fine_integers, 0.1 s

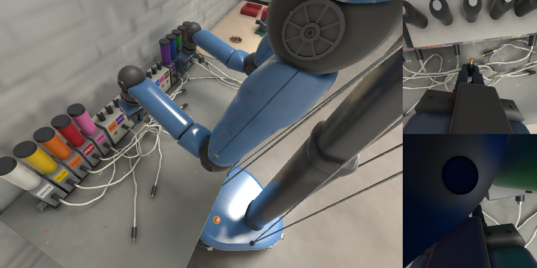R 581 -285 908, 28 1 -96, 3 -100 0, 14. L 521 138 952, 24 -7 -97, -26 -97 0, 14. Base. Camera 99 460 1507, 25 -55 -80, -88 -47 5
58069,-28453,90826,-31051,-487,-4492,1423,52142,13818,95238,30533,-4010,3915,1425,0,0,0

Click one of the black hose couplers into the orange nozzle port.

57589,-28545,91001,-31069,-482,-4542,13,52373,18888,94391,31092,-764,4236,11,0,0,0
